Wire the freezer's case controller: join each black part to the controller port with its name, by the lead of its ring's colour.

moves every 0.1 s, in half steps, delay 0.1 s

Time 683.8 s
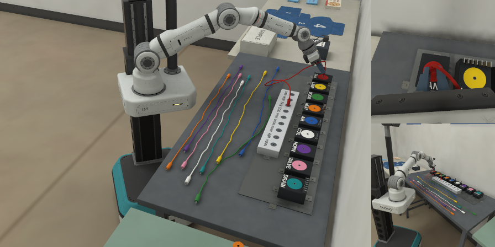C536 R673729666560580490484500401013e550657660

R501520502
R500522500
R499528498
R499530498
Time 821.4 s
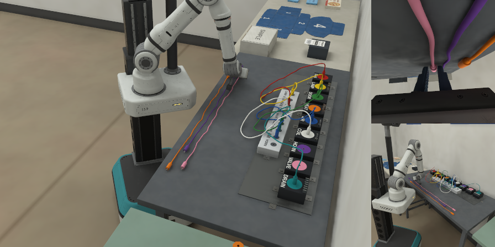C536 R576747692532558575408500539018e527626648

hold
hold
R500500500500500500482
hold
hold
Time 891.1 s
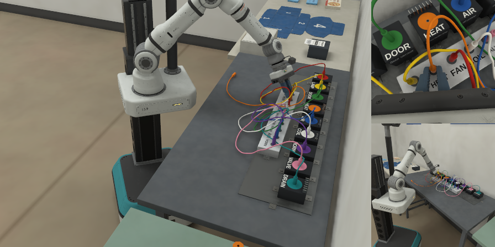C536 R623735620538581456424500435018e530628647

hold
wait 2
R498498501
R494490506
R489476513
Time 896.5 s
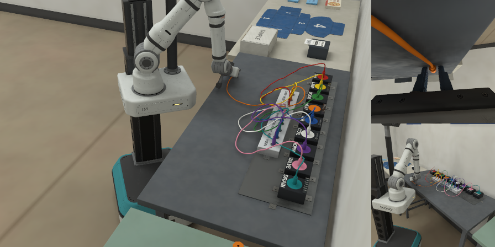C536 R569747695540557571413500549021e524623652

hold
hold
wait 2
R500490500
R501480497
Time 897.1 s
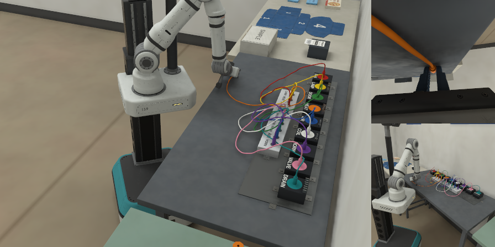C536 R569747695540557571413500549012e524623652

R503466494498498501500
R509452488495496503500
R520436478489492506500
R528428469486488508500
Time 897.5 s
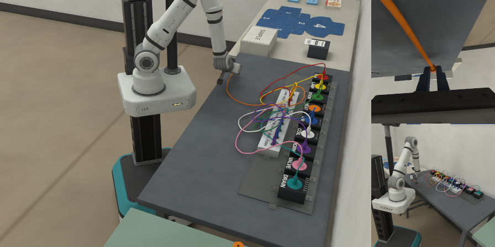C536 R570741694539559571412500548012e517618651

R538424457480484509500
R546422447474482512500
R552420440470480512500
R552422433467478511500
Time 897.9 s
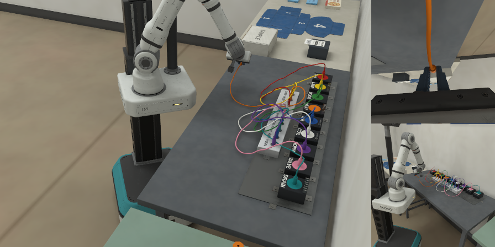C536 R577724685527571565407500538012e504610648

R557430425465474510500
R562442418460472510500
R570458412456470511500
R575470404452468508500
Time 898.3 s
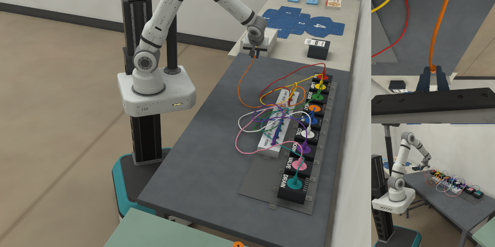C536 R589709669510587547402501520012e504611646

R580488397447466504500
R583500393445464500500
R586504391443462497500
R587504389443462492500
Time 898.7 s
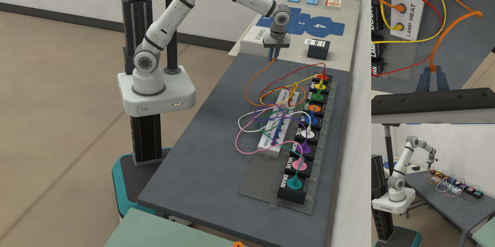C536 R606705647500599513400500496012e518619645

R589504388443462488500
R589504388444462485500
R585508392448464485500
R578516401455466484500
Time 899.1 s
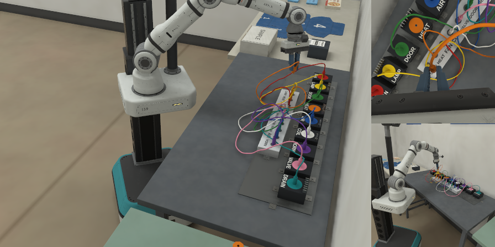C536 R625704623509596473405501470012e530629644

R566534416464472483500
R552552433472478486500
R537568450484486491500
R525576466493492495500
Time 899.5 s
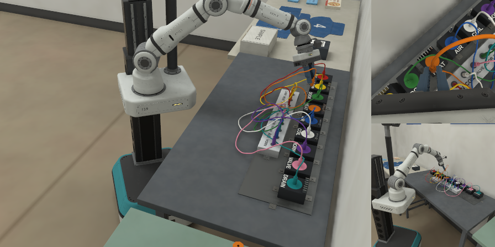C536 R640710604526583451412500452012e536635641

R513570477497496499500
R507556487
R503536494
R503520496
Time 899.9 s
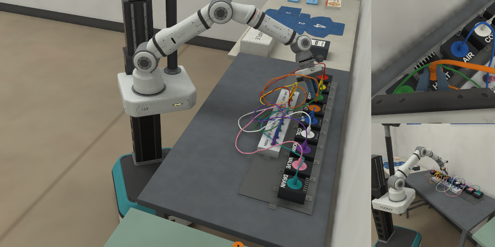C536 R644724598530581449414500449012e541642638

R501510497
hold
hold
hold
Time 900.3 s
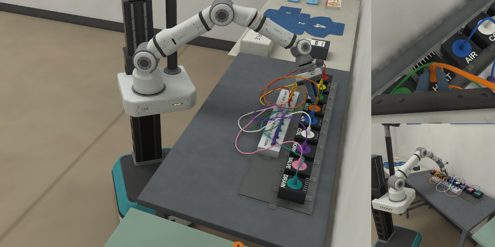C536 R644727597530581450414500449012e542644638

hold
hold
R500504500
R501510502
R499518503
